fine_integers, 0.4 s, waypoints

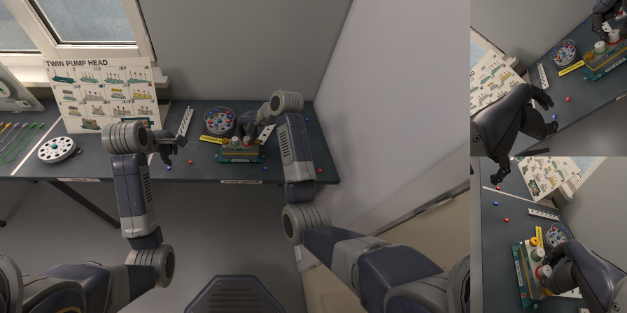R 602 -43 111, 0 0 -100, 72 69 0, 19, tips 15 28 125, 24 63 126, 6 63 126, -10 40 66, -21 39 60. L 500 211 133, -1 0 -100, -100 0 1, 29, tips 15 -25 124, 24 -69 125, 6 -69 126, -10 -40 66, -22 -39 60. Base. Head 0 52. Camera 110 0 636, 61 0 -79, 0 -100 0
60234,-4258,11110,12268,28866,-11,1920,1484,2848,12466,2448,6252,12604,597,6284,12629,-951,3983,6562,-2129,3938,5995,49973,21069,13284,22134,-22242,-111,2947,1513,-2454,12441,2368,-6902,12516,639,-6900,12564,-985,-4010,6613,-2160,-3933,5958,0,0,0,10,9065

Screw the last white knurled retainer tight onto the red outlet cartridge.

60123,-4228,11065,23284,20966,34,326,1643,4103,12116,2348,5752,12404,599,5657,12261,-950,4035,6141,-2032,3939,5678,49891,21081,13320,22136,-22244,-103,2945,1514,-2444,12439,2365,-6829,12518,635,-6821,12558,-990,-4013,6624,-2143,-3936,5966,0,1,1,16,9066
